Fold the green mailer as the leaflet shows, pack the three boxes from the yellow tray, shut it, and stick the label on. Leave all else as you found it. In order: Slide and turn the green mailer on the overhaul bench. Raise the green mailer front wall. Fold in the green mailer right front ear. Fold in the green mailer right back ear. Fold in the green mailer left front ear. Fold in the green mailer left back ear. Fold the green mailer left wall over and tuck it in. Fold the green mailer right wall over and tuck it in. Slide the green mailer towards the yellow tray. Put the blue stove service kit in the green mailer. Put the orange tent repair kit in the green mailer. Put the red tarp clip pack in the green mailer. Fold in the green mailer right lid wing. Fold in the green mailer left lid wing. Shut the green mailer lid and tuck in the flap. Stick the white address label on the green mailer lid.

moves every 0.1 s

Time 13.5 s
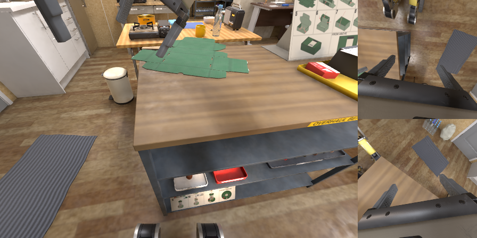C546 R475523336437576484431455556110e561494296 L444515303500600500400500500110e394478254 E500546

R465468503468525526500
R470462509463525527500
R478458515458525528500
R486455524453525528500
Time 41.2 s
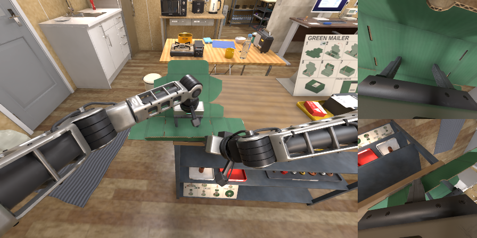C545 R525607319473578556406466502000e606535285 L509614351500599515400500502080e451559300 E500546

hold
R500501501500500500500
hold
Re504511495
Re508522489
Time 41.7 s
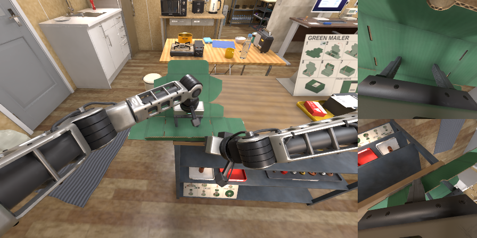C545 R525607319473578557406466502000e606537284 L509614351500599515400500502080e451559300 E500546

Re508523488
Re508523487
Re506524487
Re504524487
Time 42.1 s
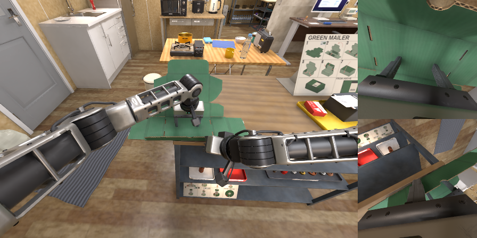C545 R525606319473578556406466502000e609546279 L509614351500599515400500502080e451559300 E500546

Re503523487
Re502523486
Re501523486
Re499523486
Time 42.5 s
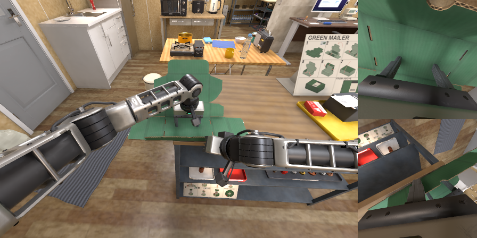C545 R525607319473578556406466502000e610556273 L509614351500599515400500502080e451559300 E500546

Re499518489
hold
hold
hold
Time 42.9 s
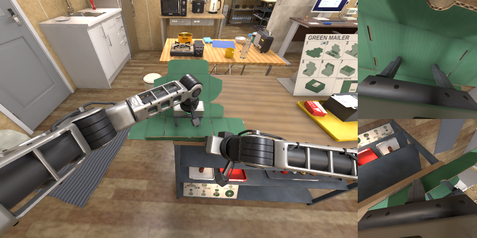C545 R525607319473578557406466502000e610561270 L509614351500599515400500502080e451559300 E500546

R514504498491496504500
R527507496482493508500
R533507497480492512500
R530506498482492515500
